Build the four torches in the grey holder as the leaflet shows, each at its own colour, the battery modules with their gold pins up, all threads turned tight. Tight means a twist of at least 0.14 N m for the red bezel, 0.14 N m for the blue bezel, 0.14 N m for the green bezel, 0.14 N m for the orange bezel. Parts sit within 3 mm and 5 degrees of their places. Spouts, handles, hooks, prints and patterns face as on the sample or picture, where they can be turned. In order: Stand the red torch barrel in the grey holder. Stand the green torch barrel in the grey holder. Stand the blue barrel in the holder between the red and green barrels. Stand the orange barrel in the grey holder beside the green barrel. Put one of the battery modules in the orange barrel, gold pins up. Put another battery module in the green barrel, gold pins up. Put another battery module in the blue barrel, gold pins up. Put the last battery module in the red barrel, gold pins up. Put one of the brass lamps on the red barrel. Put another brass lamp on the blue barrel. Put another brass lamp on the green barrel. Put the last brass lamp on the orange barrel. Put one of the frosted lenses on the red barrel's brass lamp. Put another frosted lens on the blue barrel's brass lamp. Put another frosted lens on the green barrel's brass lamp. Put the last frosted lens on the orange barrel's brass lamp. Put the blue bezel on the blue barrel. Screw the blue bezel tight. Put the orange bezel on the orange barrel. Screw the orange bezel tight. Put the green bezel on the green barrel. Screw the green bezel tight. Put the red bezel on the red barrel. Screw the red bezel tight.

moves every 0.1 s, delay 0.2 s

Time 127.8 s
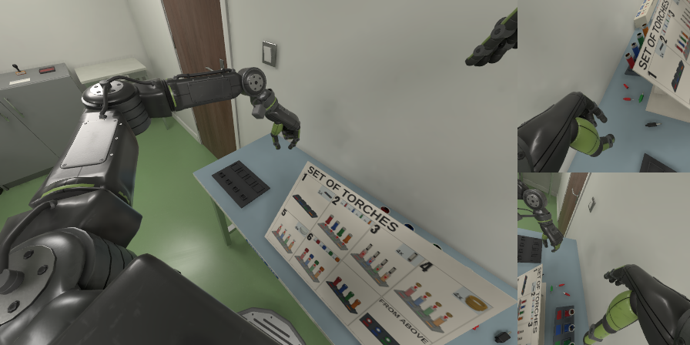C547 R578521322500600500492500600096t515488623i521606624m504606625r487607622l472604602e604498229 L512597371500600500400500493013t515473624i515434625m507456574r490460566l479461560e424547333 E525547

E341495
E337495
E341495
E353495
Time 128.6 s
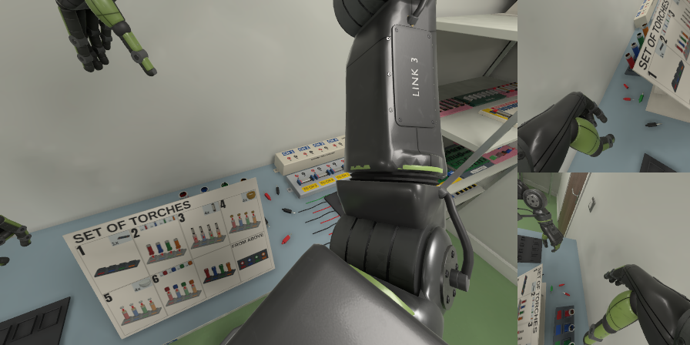C545 R434522333500600500402500521096t515488623i521606624m504606625r487607622l472604602e530499331 L368598285500600500478500403013t515473624i515434625m507456574r490460566l479461560e379548189 E452544

hold
hold
hold
hold
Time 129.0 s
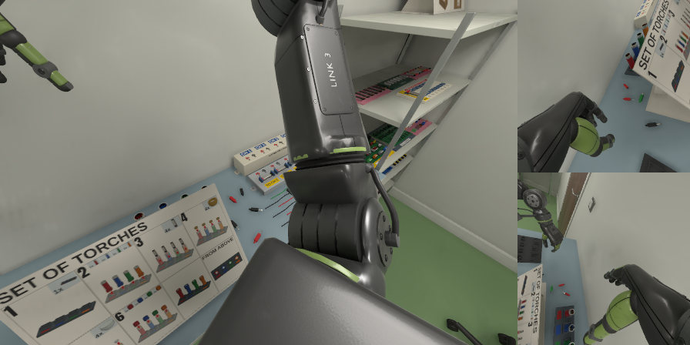C544 R415522319500600500400500502096t515488623i521606624m504606625r487607622l472604602e510499335 L360598258500600500497500400013t515473624i515434625m507456574r490460566l479461560e389548167 E441544

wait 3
Rr500498500
Ri501500500m501500500r500475500l501490505
Ri502500500m502500500r501445484l504460505
Ri502500500r502442458l507438483
Rr502465448l506450456
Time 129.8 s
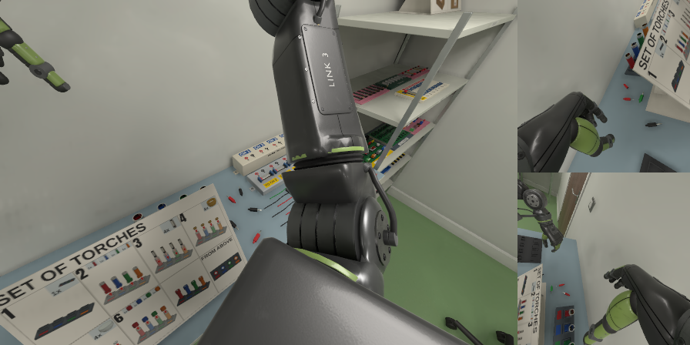C544 R415522318500600500400500502096t515488623i522605624m505606625r487588622l473597606e510499335 L360598258500600500497500400013t515473624i515434625m507456574r490460566l479461560e389548166 E441544

Rr501490464l503479457
Rl500499478
Rl500501494
R503501500500502500500t500506501i500491501m500493500l500501496
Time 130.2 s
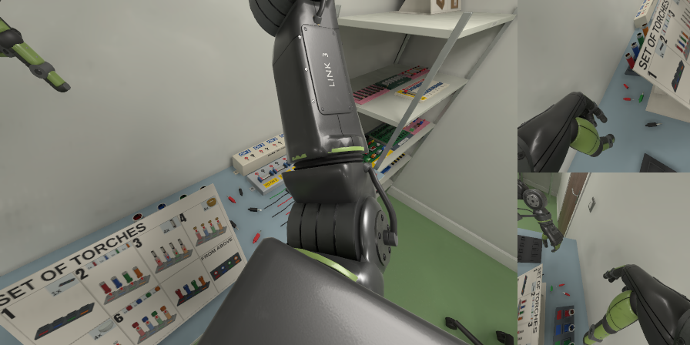C544 R415522318500600500400500502096t515488623i523606624m506606625r490540568l479538565e510499335 L360598258500600500497500400013t515473624i515434625m507456574r490460566l479461560e389548166 E441544

R509509503500506500500t500512501i500485501m500488500
R518518506500513500500t500513501i501487500m500488500
R528529510500522500500t500512500i501489500m500488500e526507511
R536538512501528500500t500513500i500488500m500488500e528511513
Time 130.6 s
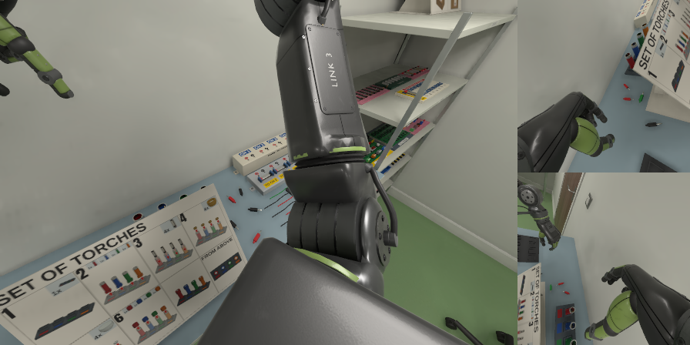C544 R418525319500600500400500509083t515497624i523593625m506597625r490540567l478539560e512499336 L360598258500600500497500400013t515473624i515434625m507456574r490460566l479461560e390548166 E441544

R539543514501533500500t500513500i500488500m500488500e525515514
R538541514501535500500t500512500i500488500m500488500e517517514
R534537513500536500500t500510500i500495500m500488500e509512509
R530534512500536500500t500508500i500495500m501495500e502509507
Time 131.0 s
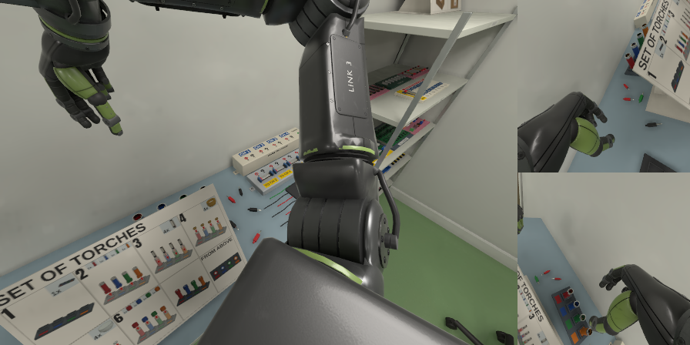C544 R432543325500600500414500550052t515513624i524578625m506582625r490540567l478539560e524504341 L359598258500600500497500400013t515473624i515434625m507456574r490460566l479461560e389548166 E441544

R528530512501536499500t500502500i500496500m501495500e496505503
R528528514501537499500t500503500m500497500e495501501
R530530518501536499500t500504499m500496499r500500499e497502502
R533533524500534500500t501513498i499494499m500494498r500500497l501500498e502508505
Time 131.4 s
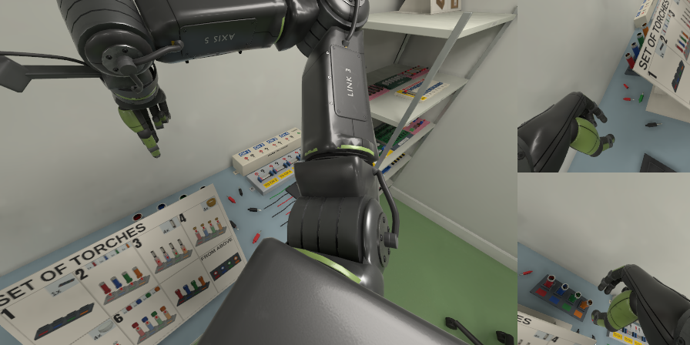C544 R445557331499600500452500588036t515521624i524571625m507572625r490540567l478539560e527508344 L359598258500600500497500400013t515473624i515434625m507456574r490460566l479461560e389548166 E441544

R535536530500528500500t500501500i500501500m500500501r501500500l501500500
R535537533500521499500t500497501i500502500m500502501
R536538534500514499500r500500501e526542518
R536537534500510500500e533550516
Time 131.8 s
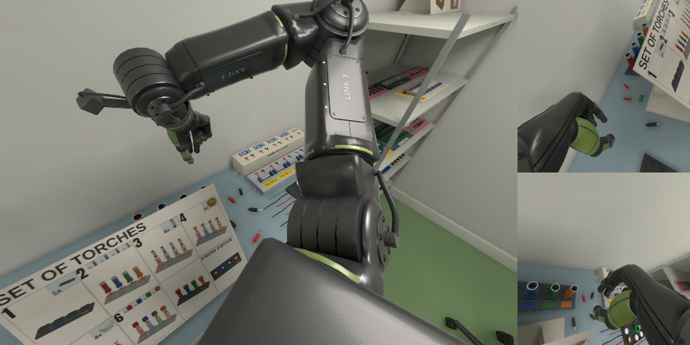C544 R459573342500600500497500600027t515527624i523569625m506569625r490540566l479539559e529513347 L359598258500600500497500400013t515473624i515434625m507456574r490460566l479461560e389548167 E441544

R536536533500508500500e537557511
R536535532501507500500e538559504
R538536530501506500500e540554495
R541536527500507500500
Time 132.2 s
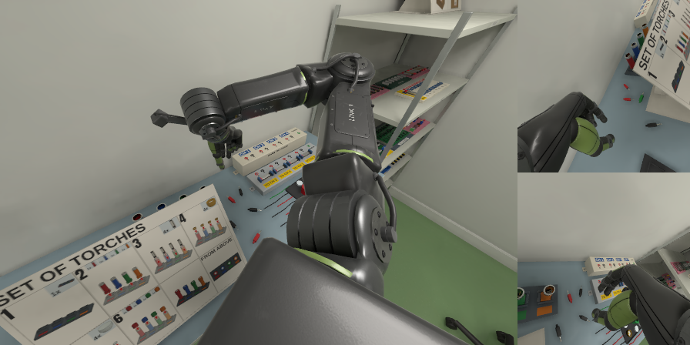C545 R475590357500600499512501599032t515524625i524571625m506571625r490540566l479539560e544535353 L359598258500600500497500400013t515473624i515434625m507456574r490460566l479461560e389548166 E441544

R544534524500509500500
R546533520501511500500e539527478
R549531514501514500500e537516475
R553528509501518500500e533509474
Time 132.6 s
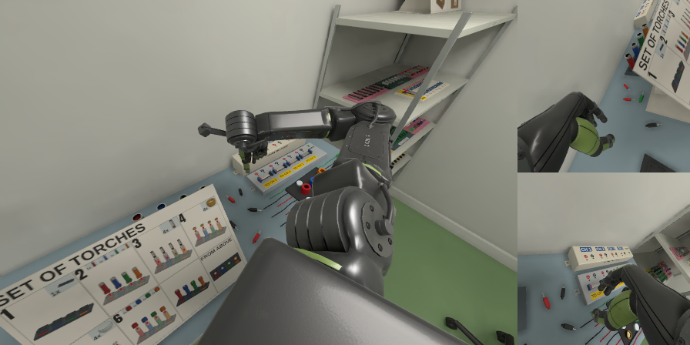C545 R493606369500600499525501597032t515523625i524571625m506571625r490540566l479539560e562557348 L359598258500600500497500400013t515473624i515434625m507456574r490460566l479461560e389548166 E441544

R555524501501523500500e529503475
R558520494500528500500e524497476
R558515489500532500500e522494477
R558513484500534499500e519488479
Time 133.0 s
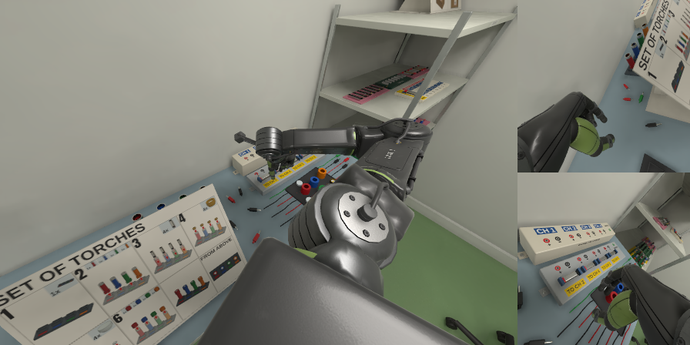C545 R517618373499600500553500585032t515523625i524571625m506571625r490540566l479539560e578562336 L359598258500600500497500400013t515473624i515434625m507456574r490460566l479461560e389548166 E441544

R556513481500535499500e515483482
R553516480500535499500e513480484 Le500501500
R547522481500532499500
R539527483500527500500
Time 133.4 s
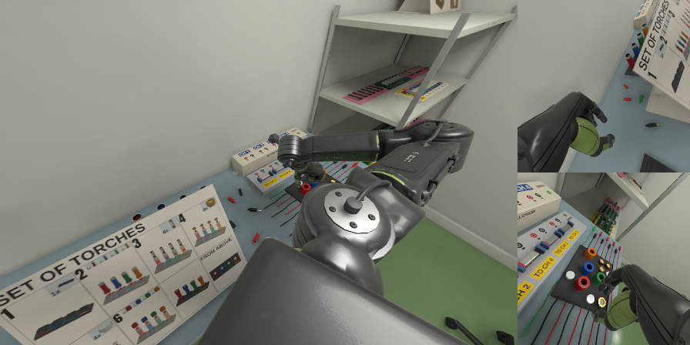C544 R543625366500600500588500547032t515523625i524571625m506571625r490540566l479539560e587556326 L359598258500600500497500400013t515473624i515434625m507456574r490460566l479461560e389548167 E441544

R522526489500516500500
R509521495
R502510498500501500500
R500502499
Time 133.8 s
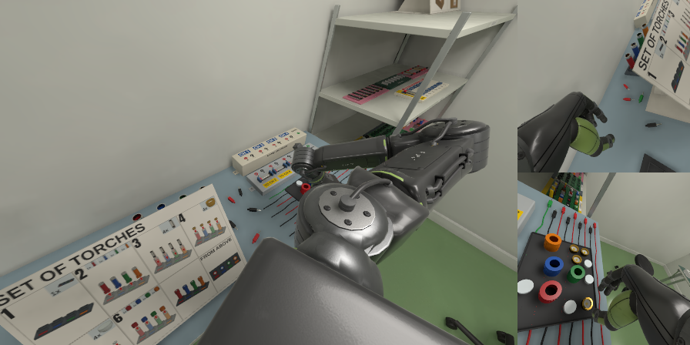C544 R556637360500600500599500516032t515523625i524571625m506571625r490540566l479539560e589554322 L359598258500600500497500400013t515473624i515434625m507456574r490460566l479461560e388548167 E441544

hold
hold
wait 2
R499499498
hold
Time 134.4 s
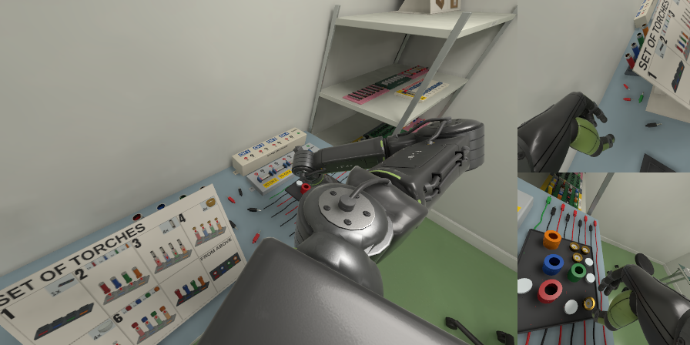C544 R557639360500600500599500516032t515523625i524571625m506571625r490540566l479539560e589554323 L359598258500600500497500400013t515473624i515434625m507456574r490460566l479461560e388548167 E441544

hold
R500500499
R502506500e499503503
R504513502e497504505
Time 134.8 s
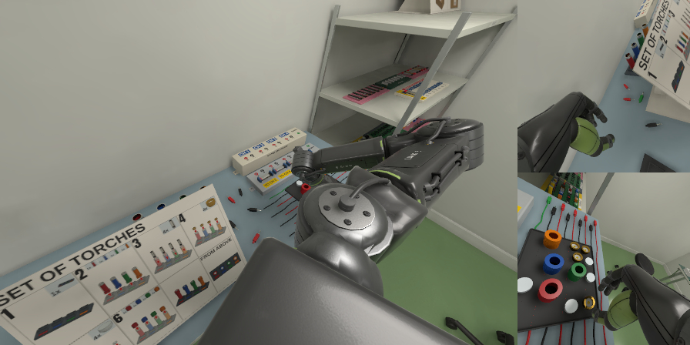C544 R556639360500600500599500516032t515523625i524571625m506571625r490540566l479539560e589554323 L359598258500600500497500400013t515473624i515434625m507456574r490460566l479461560e388548167 E441544

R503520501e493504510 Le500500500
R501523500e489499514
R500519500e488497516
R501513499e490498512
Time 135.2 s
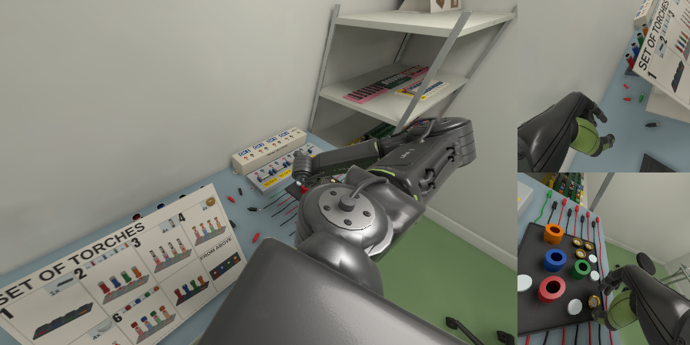C544 R557646361500600500599500516032t515523625i524571625m506571625r490540566l479539560e587555325 L359597258500600500497500400013t515473624i515434625m507456574r490460566l479461560e388548167 E441544

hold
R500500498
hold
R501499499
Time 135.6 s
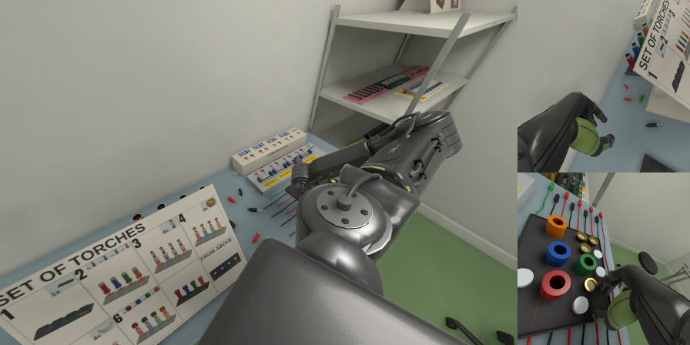C545 R557651361500600500599500516032t515523625i524571625m506571625r490540566l479539560e583554330 L359598258500600500497500400013t515473624i515434625m507456574r490460566l479461560e389548166 E441544

R500497499
R500489499
R500480499
R501477499
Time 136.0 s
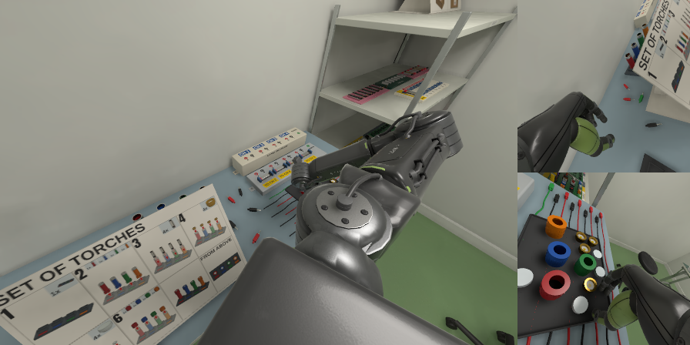C544 R557650361500600500599500516032t515523625i524571625m507571625r490540566l479539560e583554330 L359598258500600500497500400013t515473624i515434625m507456574r490460566l479461560e389548167 E441544

R501480498
R501488498
R500495499
hold
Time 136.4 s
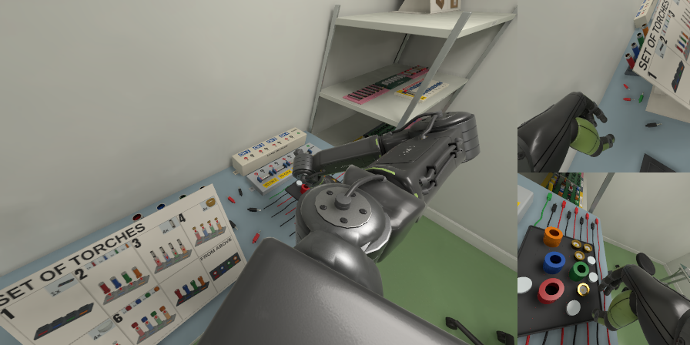C544 R557642361499600500599501516032t515523625i524571625m507571625r490540566l479539560e587552326 L359598258500600500497500400013t515473624i515434625m507456574r490460566l479461560e388548167 E441544

hold
R501499501500506500500e498506502
R501499503500514500500
R502499505500522500500
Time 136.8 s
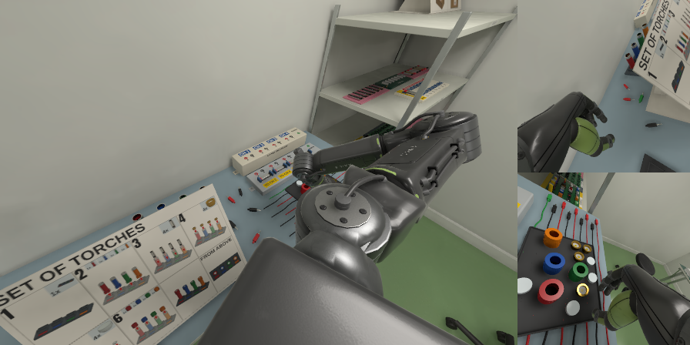C544 R557641361500600500599500515032t515523625i524571625m507571625r490540566l479539560e587552325 L359598258500600500497500400013t515473624i515434625m507456574r490460566l479461560e389548167 E441544

R503499507500528499500
R503499508500532499500
R503499509500534500500
R503499508500535500500
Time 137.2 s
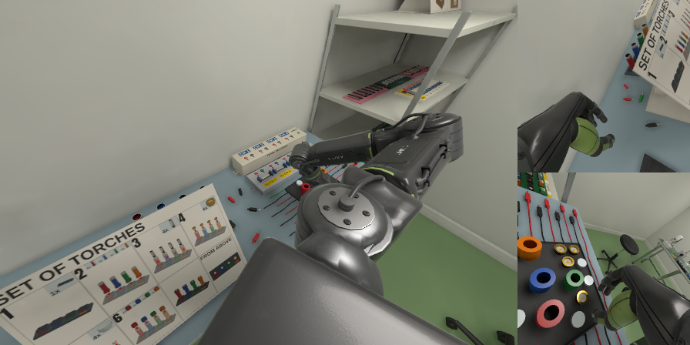C544 R558641364500600500598500478032t515523625i524571625m507571625r490540566l479539560e584554329 L359597258500600500497500400013t515473624i515434625m507456574r490460566l479461560e388548167 E441544

R504498508500535500500
R504498508500533500500
R503499507500530500500
R502499505501522500500
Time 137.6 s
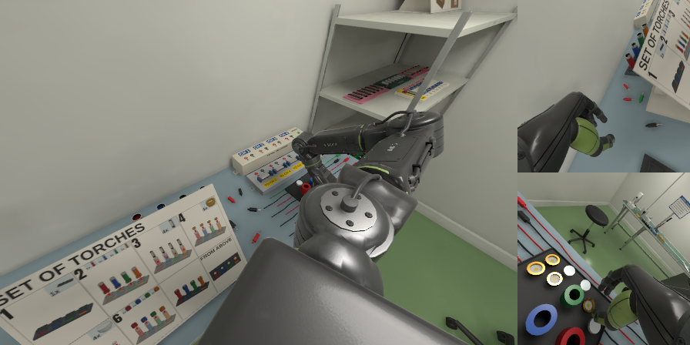C545 R560641368500600500573500431032t515523625i524571625m507571625r490540566l479539560e580555334 L359597258500600500497500400013t515473624i515434625m507456574r490460566l479461560e389548166 E441544

R502499503501514500500
R501499500500507500500
hold
hold
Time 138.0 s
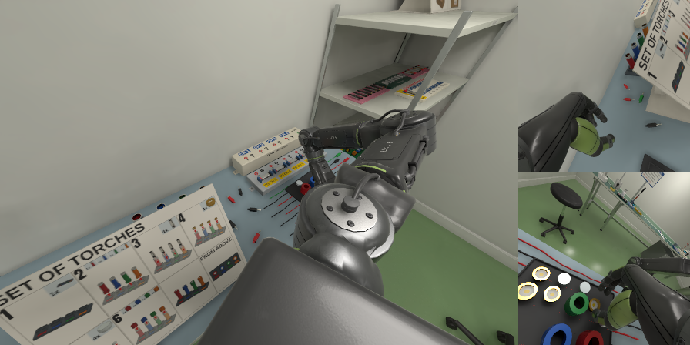C545 R561641370500600500549501413032t515523625i524571625m507571625r490540566l479539560e578556336 L359597258500600500497500400013t515473624i515434625m507456574r490460566l479461560e389548166 E441544

hold
R500498499500500500500
R500500499
R498509497
R497518495
R497520496
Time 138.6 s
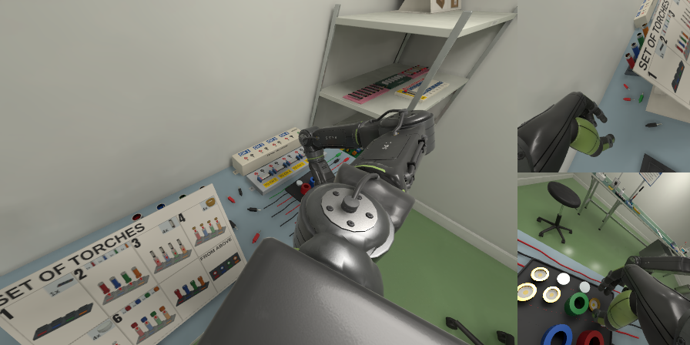C545 R560642370500600500548500412032t515523625i524571625m507571625r490540566l479539560e578556336 L359597258500600500497500400013t515473624i515434625m507456574r490460566l479461560e389548166 E441544

R499517498e488497511
R500509499
R501502499
hold
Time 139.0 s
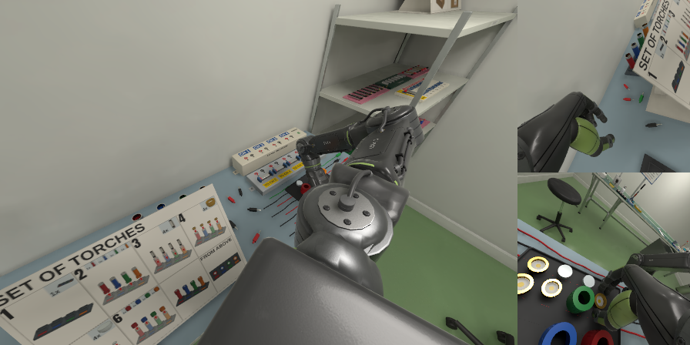C545 R559651369500600500549500413032t515523625i524571625m507571625r490540566l479539560e573556340 L359598258500600500497500400013t515473624i515434625m507456574r490460566l479461560e389548166 E441544

hold
Rt500506500i500496500m500495500
hold
Ri500496500m500495500
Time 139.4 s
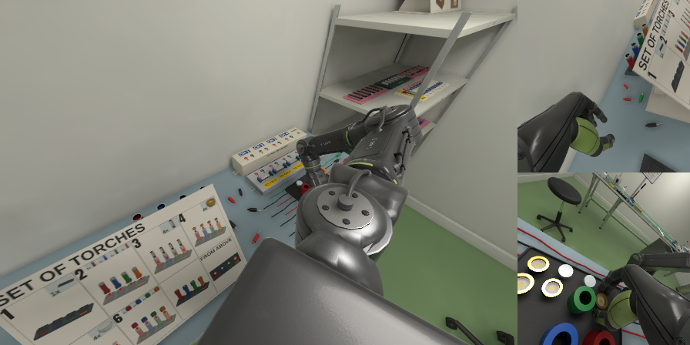C544 R559651369500600500549500413032t515524625i524571625m507570625r490540566l479539560e572556341 L359598258500600500497500400013t515473624i515434625m507456574r490460566l479461560e389548166 E441544

R500499498t500503499i500499500m500499499
R500499498t500511497i499496499m500495498r500500498l500500498
R500498499t501519494i499492498m499492497r500500497
R500494499t502520494i499491498m499490497r500500497l500500497
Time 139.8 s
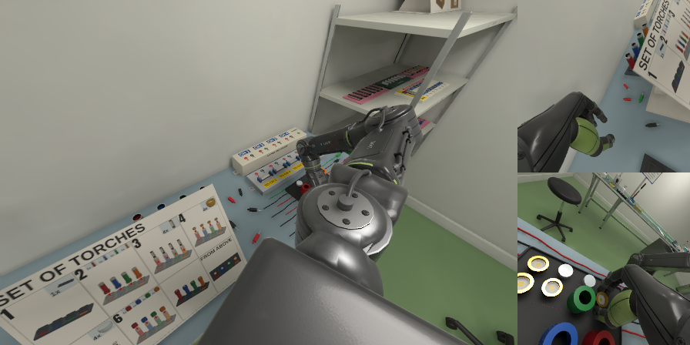C545 R559651369500600500549500413023t515528624i524567625m507566625r490540566l479539560e573556340 L359598258500600500497500400013t515473624i515434625m507456574r490460566l479461560e389548166 E441544

R500489499i499490497r500500497
R501484498t502517494r500500497l501501498
R501481499t501515496i499492498m500491497r500500497l501501498
R500487499t501513496i499493498m500493497r500500497l500501498
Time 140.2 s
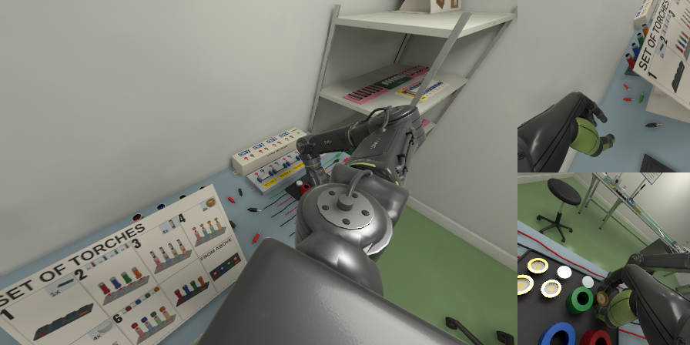C545 R559648369500600500549500413020t515531624i524566625m506565625r490540562l479540556e574555340 L359598258500600500497500400013t515473624i515434625m507456574r490460566l479461560e389548166 E441544

R500495499t501512496i499494498l500500498
Rt501511497i499495499m500494498r500501497l500500498
Rm500495498l500501498
R499497498t501513497i499494499m500494498l500501498
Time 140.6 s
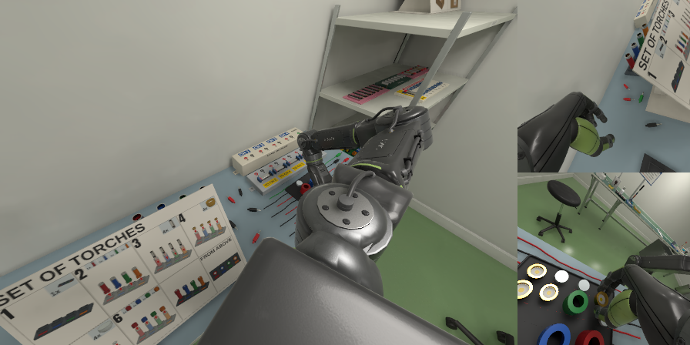C544 R559644369500600500549500413020t515530624i524566625m506565625r490540559l479541554e576555338 L359598258500600500497500400013t515473624i515434625m507456574r490460566l479461560e388548166 E441544

R494490497500501500500r500501499
R486482495500502500500t501512497m500494498
R471478492500504500500t501511497i499495498m500495498r499501499
R458476490500507500500t500509497r499501499
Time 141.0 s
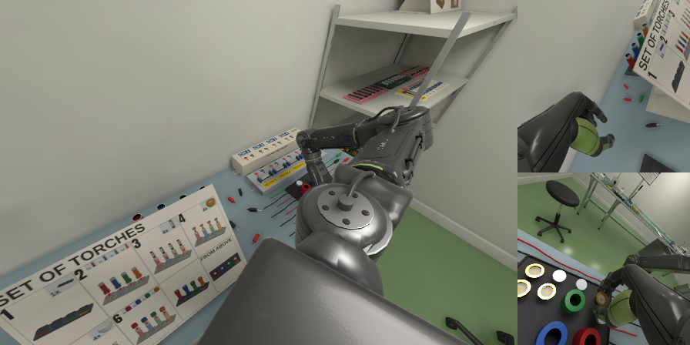C545 R557642369500600500548500412021t515530624i523566625m506565625r490541557l478542551e576555337 L359598258500600500497500400013t515473624i515434625m507456574r490460566l479461560e388548166 E441544

R450477489500508499500t500508498i500496499m500496499r500502499
R446478487500508499500t500510497
R445478486500508500500t501513497i499494499m500494498
R446478486500508500500
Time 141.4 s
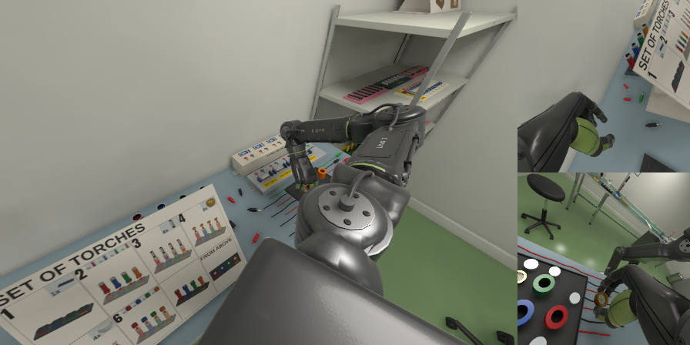C544 R538632365500600500538500408021t515529624i524566625m506565625r490543556l478542551e574555339 L359598258500600500497500400013t515473624i515434625m507456574r490460566l479461560e388548166 E441544

R446477487500508500500m500493497
R445477487500507501500t501511497
R445477488500505501500t501510497i500495498m500495498
R445478490501503500500t501509498i500496499
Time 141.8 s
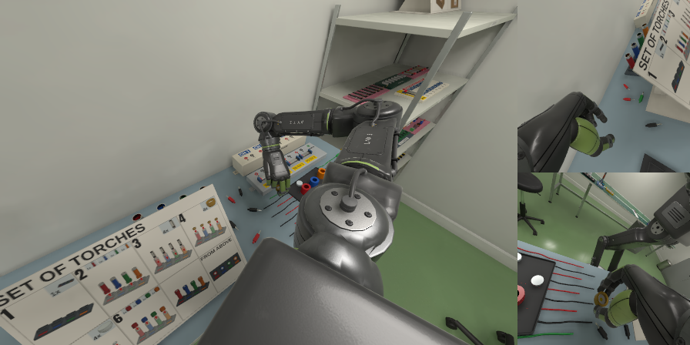C545 R513622359501600500527500404021t515530624i523566625m506565625r490543556l478542551e565555346 L359598258500600500497500400013t515473624i515434625m507456574r490460566l479461560e389548166 E441544

R444479492t501509498e458495518 Le500500502
R444480493t501510497
R444481494500499501500i499495499
R442484494
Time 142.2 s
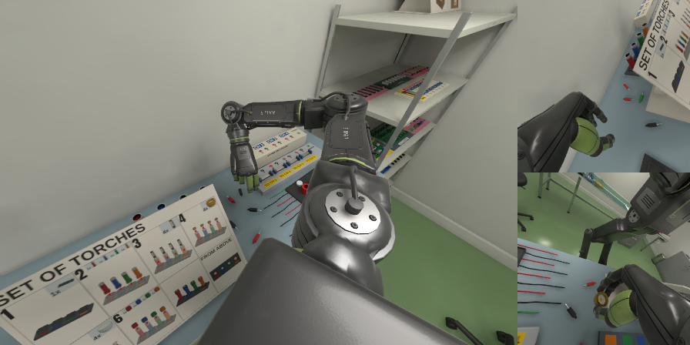C545 R489613356500600500523500403021t515529624i524566625m506565625r490543556l478542551e550554354 L359598258500600500497500400013t515473624i515434625m507456574r490460566l479461560e389548166 E441544

R442487492500500500500
R442490489500503500500t501511497m500494498
R443496484501509501500e453495498
R445501480501515501500i499494498
